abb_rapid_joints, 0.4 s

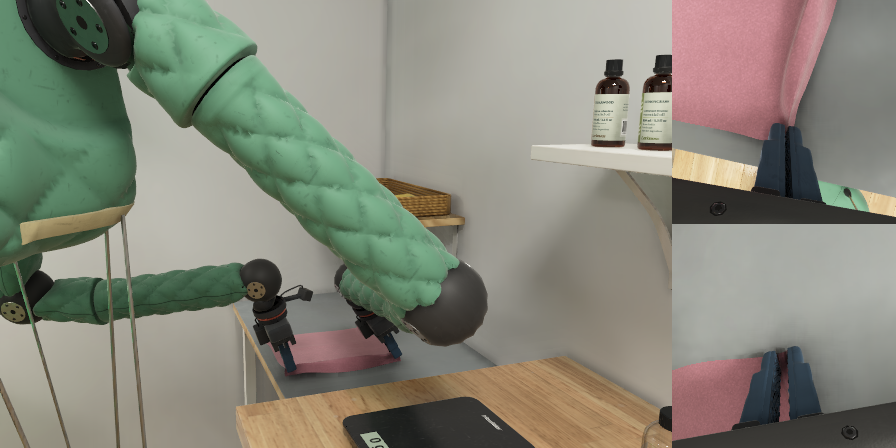R joints 32 38 -64 96 14 -75 95, 744 -222 826, 47 -21 -86, -56 -82 -11, 9. L joints 12 15 -56 106 6 -85 23, 539 -87 827, 31 -10 -95, -56 -82 -10, 2. Torso joints 942. Base. Camera -360 -895 1360, 78 60 -18, 61 -80 0
T_ROB_R: MoveAbsJ [31.7,37.6,-64.4,96.3,13.7,-74.5,94.7], vmax, fine, tool0;
T_ROB_R: g_MoveTo 8.6;
T_ROB_L: MoveAbsJ [12.2,15.4,-56.4,106.2,6.3,-85.2,23.3], vmax, fine, tool0;
T_ROB_L: g_MoveTo 1.8;
Set_torso [942.4];
Set_base [0.0,0.0,0.0];

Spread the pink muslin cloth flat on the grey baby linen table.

T_ROB_R: MoveAbsJ [31.7,37.5,-64.4,96.3,13.7,-74.6,94.8], vmax, fine, tool0;
T_ROB_R: g_MoveTo 0.0;
T_ROB_L: MoveAbsJ [12.1,15.5,-56.4,106.3,6.2,-85.1,23.3], vmax, fine, tool0;
T_ROB_L: g_MoveTo 0.0;
Set_base [-0.1,-0.1,0.0];
